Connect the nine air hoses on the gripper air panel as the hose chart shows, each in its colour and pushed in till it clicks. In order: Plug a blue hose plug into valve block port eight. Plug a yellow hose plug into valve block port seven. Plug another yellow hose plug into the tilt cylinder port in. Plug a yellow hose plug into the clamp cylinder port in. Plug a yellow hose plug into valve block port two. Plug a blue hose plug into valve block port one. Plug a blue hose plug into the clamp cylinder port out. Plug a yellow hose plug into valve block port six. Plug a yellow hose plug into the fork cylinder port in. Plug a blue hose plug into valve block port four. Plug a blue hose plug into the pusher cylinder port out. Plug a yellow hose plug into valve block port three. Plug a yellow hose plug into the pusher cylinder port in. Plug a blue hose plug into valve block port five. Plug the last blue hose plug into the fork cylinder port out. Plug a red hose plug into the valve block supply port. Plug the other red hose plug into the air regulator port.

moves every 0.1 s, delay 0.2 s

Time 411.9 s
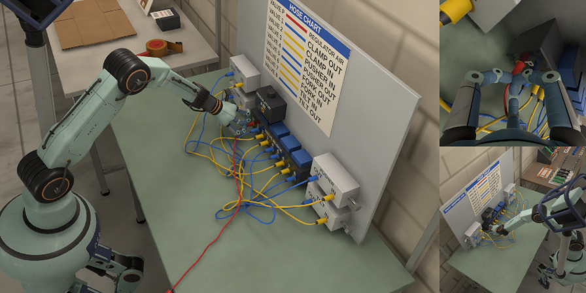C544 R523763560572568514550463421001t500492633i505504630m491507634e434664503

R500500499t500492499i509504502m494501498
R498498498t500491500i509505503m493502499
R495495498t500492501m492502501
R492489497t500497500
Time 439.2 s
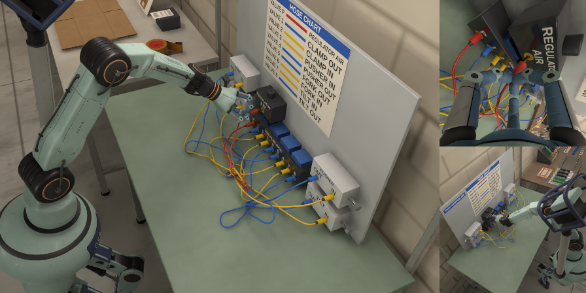C544 R523736544577564504550445433001t500492633i506503630m493507634e424648490

R504503498
R504503498
R504502498
R504502499
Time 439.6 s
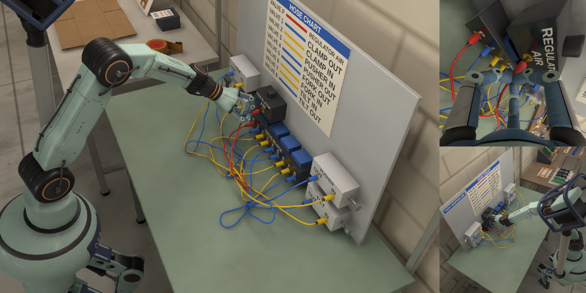C544 R525737544577564504550445433001t500492633i506504630m493507634e424649490

R505501500501500499500t500506496i497498499m507493494
R505499501i496498498m508492493
R504498503t500507495i496497498m509492492
R501501500
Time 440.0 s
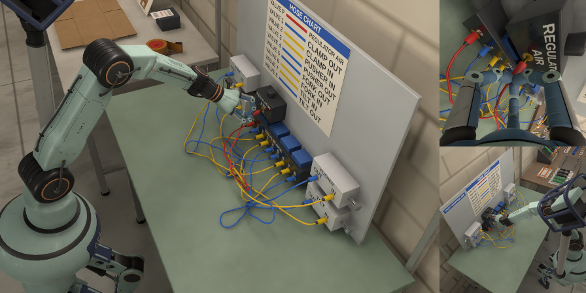C544 R526737543577564504549445432001t500492633i506504630m492507634e425650490

R502502500
hold
hold
hold
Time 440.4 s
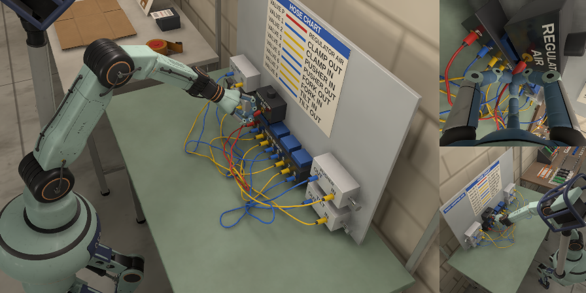C544 R526738543577564504549445432001t500492634i506503630m492507634e425650490

hold
Rt500506496i497498498m508493493
Ri498498499m507493494
Ri498499499
hold
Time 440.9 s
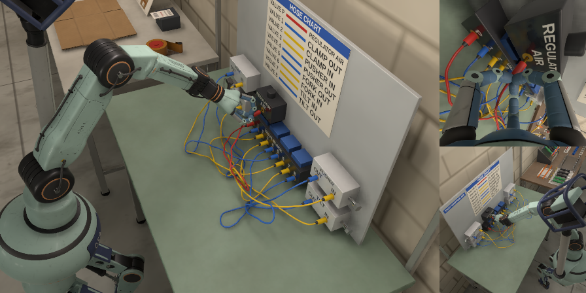C544 R526738543577564504549445432001t500492634i506503630m492507634e425650490

Ri497498498m508493493
R502497503t500509494i494496496m511491491
R505493505t500508494
R507493505500500499500t500509494m512491490
R509495505t500510493i493496495m513490489
R509499504
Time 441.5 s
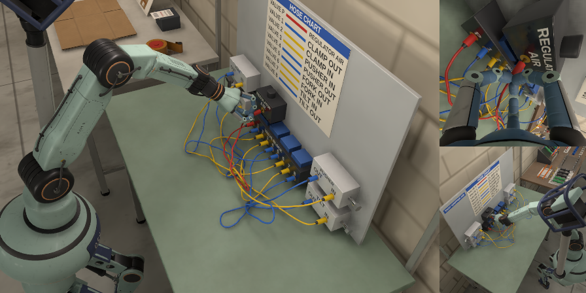C544 R527736543577564504549445432001t500492634i506503630m492507634e425650491

R510499504
R510501503
R510501503
R509501503
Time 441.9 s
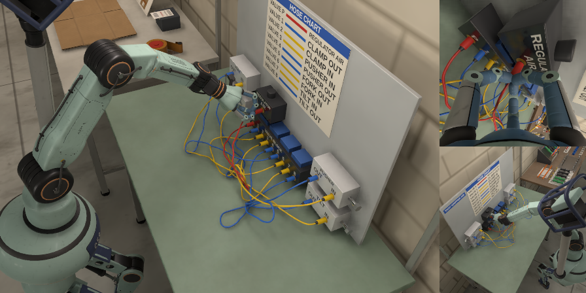C544 R528735544577563504549445432001t500491633i505503630m492507634e426650491

R508500502
hold
hold
R505501500t500510493m513491490
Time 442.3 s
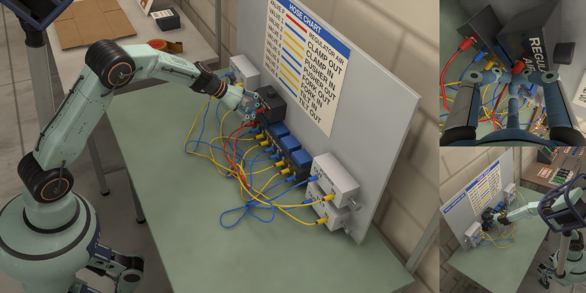C544 R529735545577563504549445432001t500491633i505503630m491506634e427651492

R502501499t500505495i499499498m507495493
R501501499t500497498i506503501m499499497
R500500499t500493500i509506503m494502499
R498498498t500492500m493503500
R495495498i506504502m493503500
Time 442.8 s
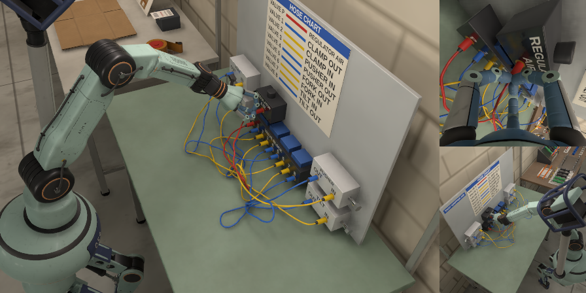C544 R529735545577563504549445432002t500490633i506503629m492506633e426651491

R492489497t500498500m497501500
R489484496t500496500i505503500m495502500
R486477494t500485501i514508501m486508501
R482471492t500485501
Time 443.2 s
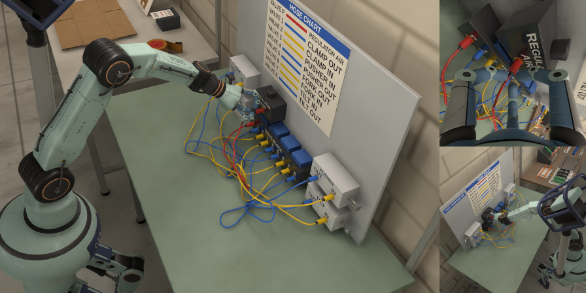C544 R527733544578563504549445432018t500482633i514509632m485509632e424649490

R476467488m490506501
R470465485
R465467482
R462472480
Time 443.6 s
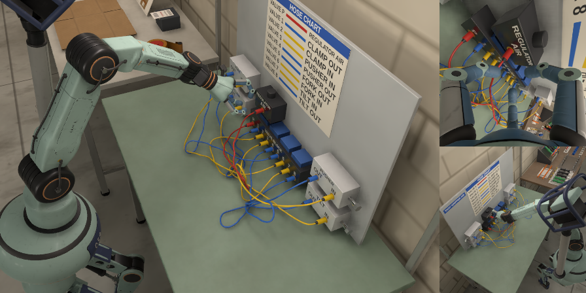C544 R519721540578563505549445432047t500468634i527516633m473516633e416641483

R459478478
R459484477
R462490478
R468495481
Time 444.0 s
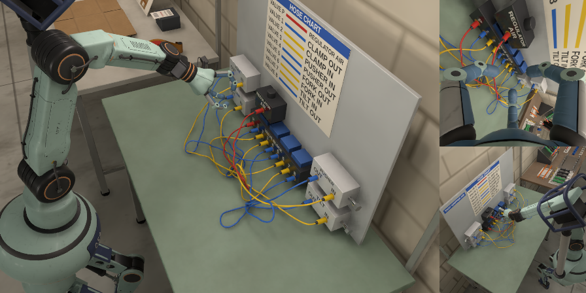C544 R505709533578563505549445432050t500467634i528516633m472516634e401632470

R476499486
R482501490
R489502493
R493501496
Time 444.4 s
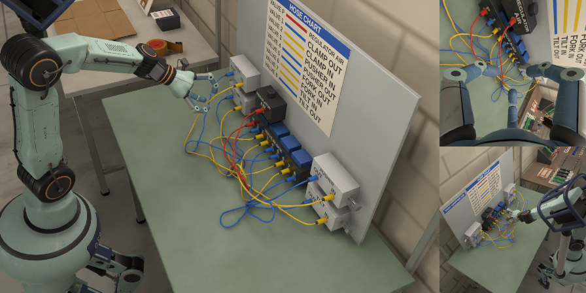C544 R489705523578563505549445432050t500467634i528517633m472516634e391629459

hold
hold
R500500500499500500500
hold
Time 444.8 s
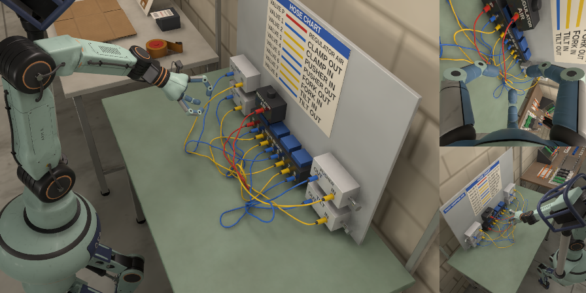C544 R485706521578563505549445432050t500467634i528517633m472516634e389628457

hold
hold
hold
hold
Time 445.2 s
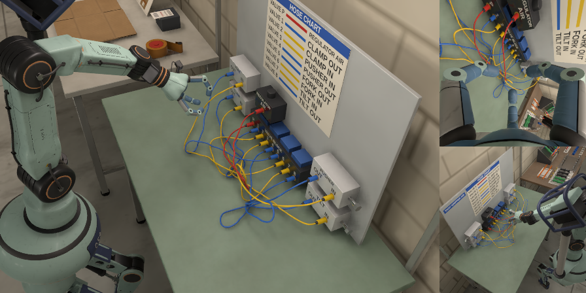C544 R485706521578563504549444433050t500467634i528517633m472516634e389628457

hold
hold
hold
hold
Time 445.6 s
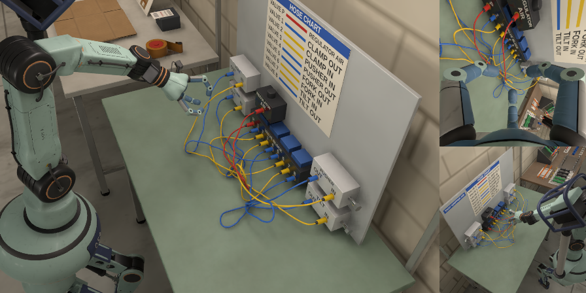C544 R485706521578563504549444433050t500467634i528517633m472516634e389628457

hold
hold
hold
hold
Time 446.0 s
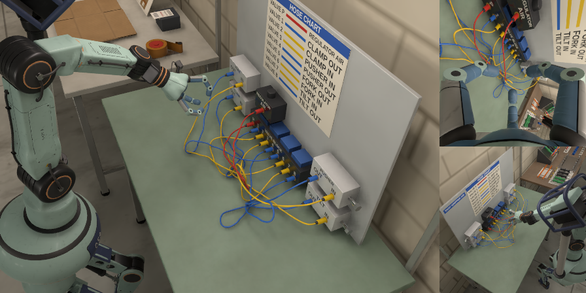C544 R485706521578563504549444433050t500467634i528517633m472516634e389628457

done
